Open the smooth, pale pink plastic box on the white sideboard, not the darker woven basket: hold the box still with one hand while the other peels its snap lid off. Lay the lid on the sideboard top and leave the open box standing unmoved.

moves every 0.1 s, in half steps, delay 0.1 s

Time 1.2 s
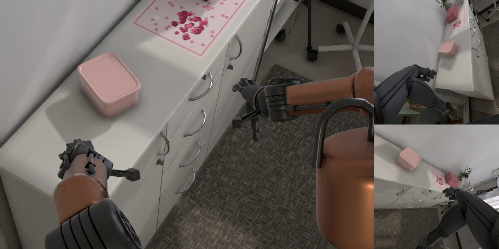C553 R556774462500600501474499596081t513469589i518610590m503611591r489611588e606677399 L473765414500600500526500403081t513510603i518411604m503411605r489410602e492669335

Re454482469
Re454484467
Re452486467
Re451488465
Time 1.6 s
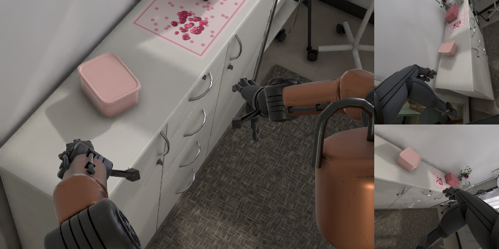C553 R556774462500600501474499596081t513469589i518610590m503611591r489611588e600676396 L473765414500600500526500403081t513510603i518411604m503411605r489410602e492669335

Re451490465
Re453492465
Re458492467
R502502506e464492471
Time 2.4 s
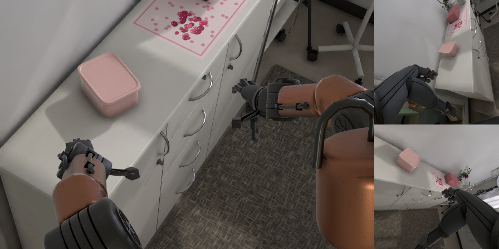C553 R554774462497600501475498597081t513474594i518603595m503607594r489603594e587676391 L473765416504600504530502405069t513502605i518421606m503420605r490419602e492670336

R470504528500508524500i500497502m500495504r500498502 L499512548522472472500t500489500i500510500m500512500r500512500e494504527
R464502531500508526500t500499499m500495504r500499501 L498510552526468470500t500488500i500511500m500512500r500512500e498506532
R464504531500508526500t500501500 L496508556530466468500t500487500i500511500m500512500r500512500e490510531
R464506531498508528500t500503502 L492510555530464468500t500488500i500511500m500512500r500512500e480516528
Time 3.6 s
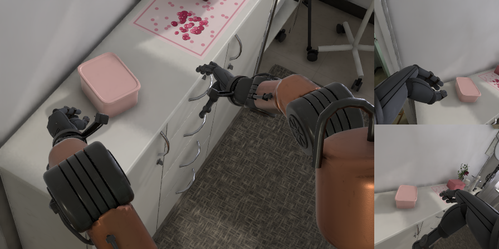C553 R529775478443582506497491600081t513478597i518600598m503601599r489601596e574688400 L466765450539560570587501451008t513472604i518451605m503450605r489450602e487679361

R462508529500508528500 L492514557503480454500i500499500
R462508531500510528500 L492516557496484450500t500499500
R462508529500510528500 L492518557494486448500
R462508529498508528500 L492520555494486448500
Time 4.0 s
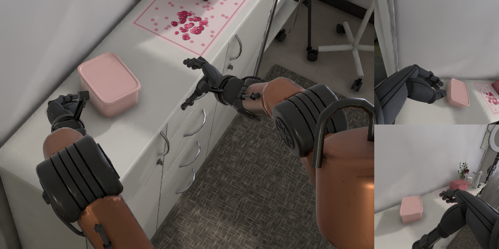C553 R519775484426567511507491599081t513478597i518600598m503601599r489601596e569696405 L464767463547542578587465465008t513471605i518451605m503450606r490450602e481687369

R462508529498508528500e461530493 L492522555494484448500
R462508529500508526500e457532491 L494520557492484448500
R462508529500510526500 L492518555494484448500
R462508529500510528500 L488516553496484450500
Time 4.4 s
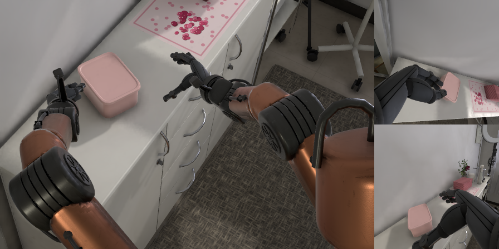C553 R511776489416553515514493599081t513478597i518600598m503601599r489601596e566703408 L462770473551529581574437476008t513471605i518451605m503450606r490450602e472697370

R462510529500510528500 L490520555494484448500
R462510529500508528500 L492520553494486448500
R464508527500508528500 L494520551494486448500
R470508524500508522500 L497518546497488456500
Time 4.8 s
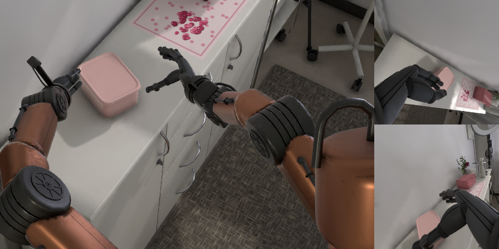C553 R501777495408532522522498597081t513478597i518600598m503601599r489601596e562714412 L458773485548511587542410488008t513471605i518451605m503450606r490450602e461719374

R473506520499506518500 L499514538498490466500
R485506515 L500510524499494480500
R497504508500502504500 L503506512
R500502504 L504504506
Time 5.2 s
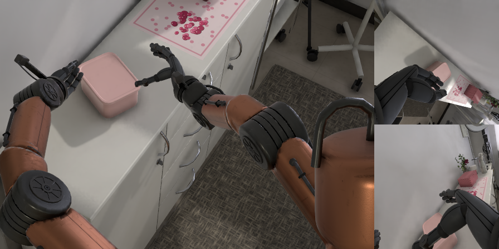C553 R498777498406524525525500597081t513478597i518600598m503601599r489601596e561719413 L458775490545504589527404490008t513471605i518451605m503450606r490450602e461726377

hold
hold
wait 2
R502506506 L505506508
R503506508
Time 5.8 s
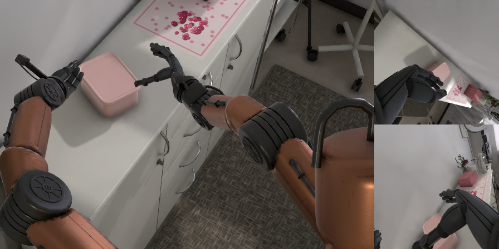C553 R497777498406524525525500597081t513478597i518600598m503601599r489601596e561719413 L458775490546504589528404490008t513471605i518451605m503450606r490450602e462726378

L503506508
hold
hold
hold
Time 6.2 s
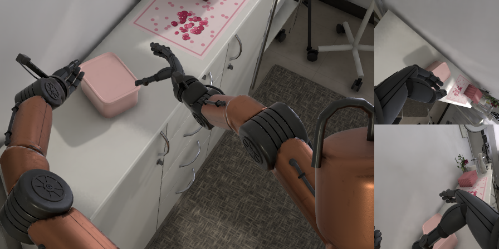C553 R498777498406524525525500597081t513478597i518600598m503601599r489601596e561720413 L458775491546504589528404490008t513471605i518451605m503450606r490450602e462727378

R502508504 L502508504
R502516504e478506480 L502516504e480520477
R500528504e478518480 L502528504e480532477
R500538504e483526481 L502538504e482540477
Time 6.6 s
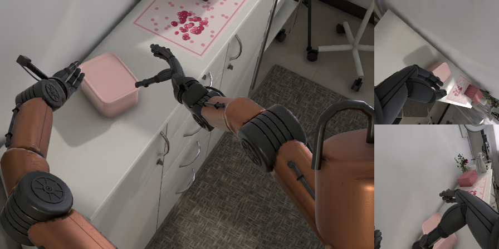C553 R498779498406524525525500597081t513478597i518600598m503601599r489601596e560721413 L458777491546504589528404490008t513471605i518451605m503450606r490450602e462728378

R502546506e485534485 L502546504e482546479
R502556506e483542485 L502556504e482554479
R500550504e483538485 L500552504e482550479
R500544504e485532483 L500546502e484544479
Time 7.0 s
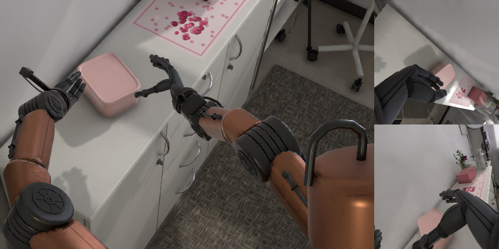C553 R498789498406524525525500597081t513478597i518600598m503601599r489601596e560730413 L458787491546504589528404490008t513471605i518451605m503450606r490450602e461737378

R502542504e485532483 L500542502e484544479
R502544504e485534483 L502544504e485546481
R500544504e485532483 L502544504e485546481
R500546504e485534483 L502546504e485548481
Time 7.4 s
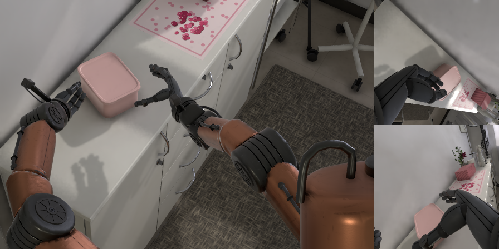C553 R498799498406524525525500597081t513478597i518600598m503601599r489601596e560742413 L458797491546504589528404490008t513471605i518451605m503450606r490450602e461749378

R502550504e485536485 L502548504e485550481
R502546504e485534485 L502546504e485546481
R500544504e485532483 L500544504e485544481
R500540502e485530483 L500542502e485542481
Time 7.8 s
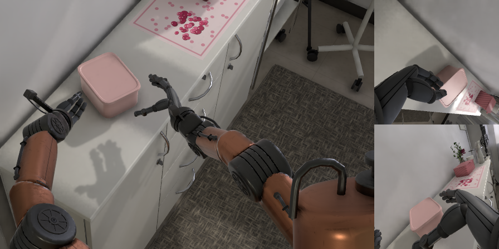C553 R498809498406524525525500597081t513478597i518600598m503601599r489601596e560751413 L458806491546504589528404490008t513471605i518451605m503450606r490450602e461758378

R502544502e485532485 L502544502e485544481
R502542504e487530485 L502542504e487544481
R502544504e487534485 L502544504e487546481
R500546504e485534485 L502546504e487548481
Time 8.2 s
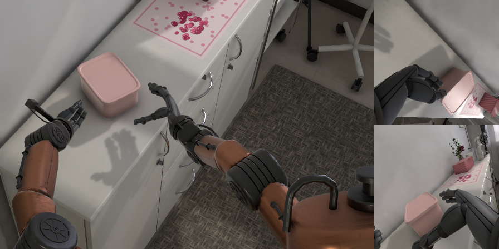C553 R498816498406524525525500597081t513478597i518600598m503601599r489601596e560757413 L458814491546504589528404490008t513471605i518451605m503450606r490450602e461765378

R500540504e485530485 L502540504e487542481
R502530504e487522483 L502530504e487534481
R502518504e487510483 L502518502e487524481
hold
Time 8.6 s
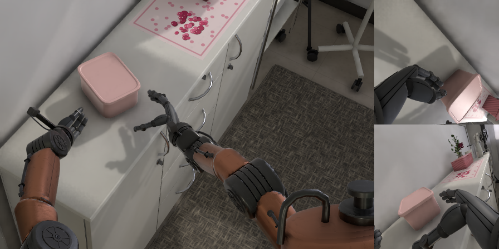C553 R498823498406524525525500597081t513478597i518600598m503601599r489601596e560766412 L458821491546504589528404490008t513471605i518451605m503450606r490450602e461774377

hold
hold
hold
hold
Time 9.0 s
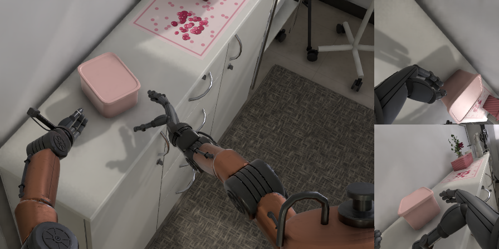C553 R498823498406524525525500597081t513478597i518600598m503601599r489601596e560766412 L458821491546504589528404490008t513471605i518451605m503450606r490450602e461773377

R497512510 L507510512
R489518519 L512514521
R484522527 L514520531
R480522530500498500500 L515520535500498498500
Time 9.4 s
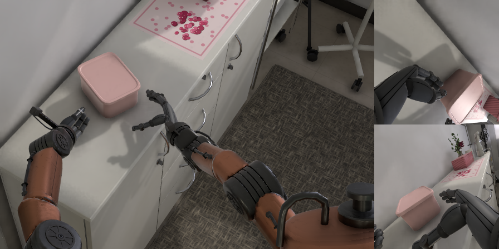C553 R496825501406524525525500597081t513478597i518600598m503601599r489601596e560769413 L459823494546504589528404490008t513471605i518451605m503450606r490450602e462775379

R478518532 L517520537
R476512532 L519518537500498500500
R478508528 L516516533
R479506520 L512512525
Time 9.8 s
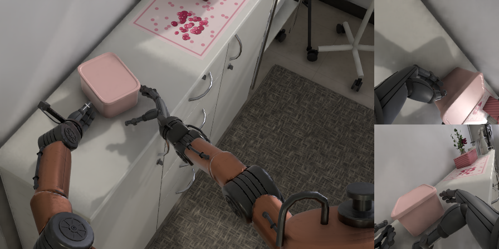C553 R490828507406524524525500597081t513478597i518600598m503601599r489601596e561780417 L463826502545504589527404490008t513471605i518451605m503450606r490450602e469781387

R485504509 L509508517
R486504501 L509504513
R486504497 L507502512
R488504495 L507504510
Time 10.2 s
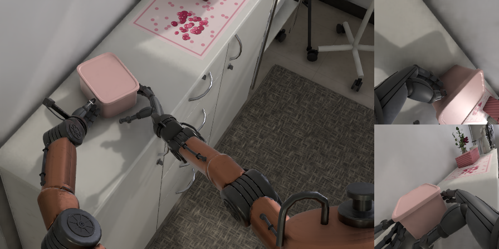C553 R487828507406524524525500597081t513478597i518600598m503601599r489601596e560783416 L465827504544504589527404490008t513471605i518451605m503450606r490450602e471782390

R488504497 L507504510
R488502497 L509504511
R490504497i500495502
Rm500496502 L511502507
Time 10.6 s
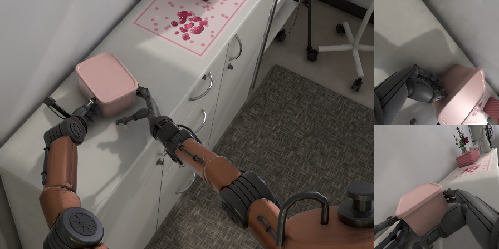C553 R486828507406524525525500597081t513478597i517605595m503604597r489601596e559783416 L465827505544504590528404491008t513471605i518451605m503450606r490451602e471783390

Ri501492504m501495502 L511502507
Ri501491505m501494503
Ri501490505
R490502497i501489506m501493503 L513502511m500500499r499498501
R485502493i501488506 L517502515t499501500
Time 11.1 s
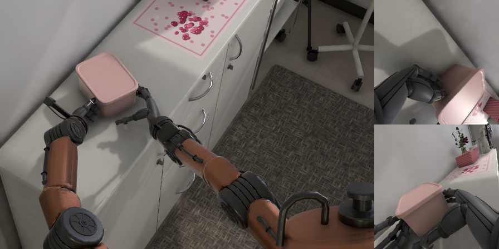C553 R486828507406524525526500597081t513478597i518604595m503603598r489601596e559783416 L465827505544504590528404491007t513471605i518451605m503450606r490451602e471783390

R481502491i501487506m500492503 L521502517
R479502489i500486507 L525502516t499503500i500499500m500498500r499496501
Ri500484507m500490503 L525500516r499496502
R481502489i501482508m501488504 Lt499505500i500497500m500497500r499494502
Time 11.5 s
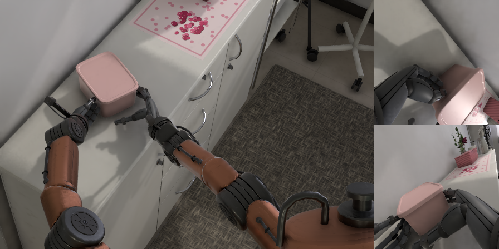C553 R485828506407524526527500596081t513478597i517606594m503605597r489602595e558783415 L465827505544504590528405491008t513470604i518450605m503449605r490450601e472782391

Ri501481509m501487504 L523500516t499506501
Ri501480509m501486504 L523498516t499508501i500497500m500498500r499492503
Ri501478509m501486504 L523496516t499509501r499491503
Ri501477509m501485505 Lt499511501i500497500m500498500r499489503
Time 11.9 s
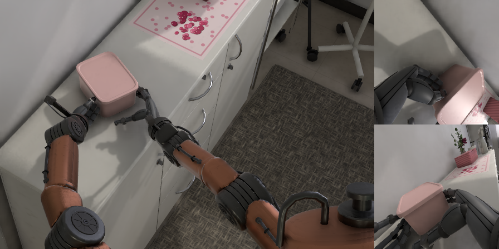C553 R485828506407524527528500596081t513478597i517606594m503604597r489601596e558783415 L465826505544505590528405491011t513471603i518447605m503447605r490449601e472782391

Ri501476509m501485505 L525498514t498511501i500498500r499490503
Ri501476509m501485505 L525498516t498513502i500497500m500497501r499489503
Ri501475509m501485504 L525498516t498514502r499488504
Rm501485504 L525498516t498515502i500497500m500497500r498485504
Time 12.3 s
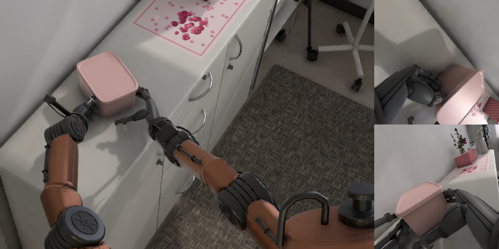C553 R485828506407524527528500596081t513478597i517603596m503602598r489601596e557783415 L465825505544505590528405491017t513474603i518444605m503445605r490446600e472782391

Ri501475509 L525498516t498516502m500497500r498485504
Ri501474509 Lt497515502i500499500r497487503
Rm501486504 Lr497490502
Ri502474509
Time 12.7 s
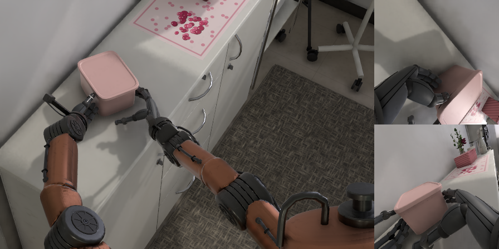C553 R486828506407524527528500596081t513478598i517602597m503600599r489601596e557783415 L464825505544505590528405491026t515480605i518442605m503442605r490438603e472781391

Ri502474508 Lt495511500r497494502
Lt499496499r497499502
Ri499475507 Lt501491499m500501500r497501502
R479508491i499475507 L527504516t502490499r497502501
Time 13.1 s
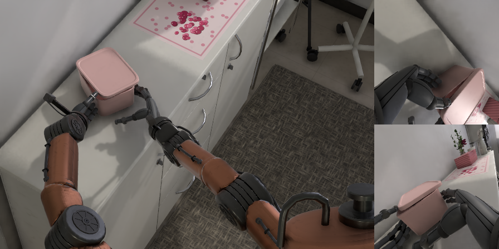C553 R486827506407524528528499596081t513478598i520600598m505599599r489601596e557783415 L464824505544506590529405492033t511487605i518442605m504442605r490434603e472781391

R486510497m499488503 L525504516r497504501
R494510502i498475507 L523504514t501492498i500504499m500502499r499512500
R500512504m498490502 L521504513t502485497i500509498m500504499r499513499
R502508504i499479506m499493502 L517504511t501489498i500506499m500503499r499513499
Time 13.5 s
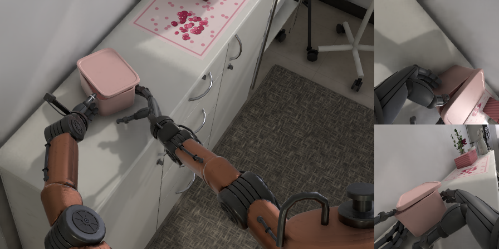C553 R487828508407524527528499596081t513478598i518596599m504595601r489601596e558783415 L465825505544506590529405492024t513480604i518444605m504443605r490436603e472781391

R504506506498494500500i499481505m499496501 L513502509t501489498i500504499r499512499
R509504509i499484504m499500500 L511502507i500502500m500501500
R511504513i499487503m500504499e494494494 L509502507t500493498i499500500
R513502513i499491502m500509498 L504500504i500498501m500499501r500498499
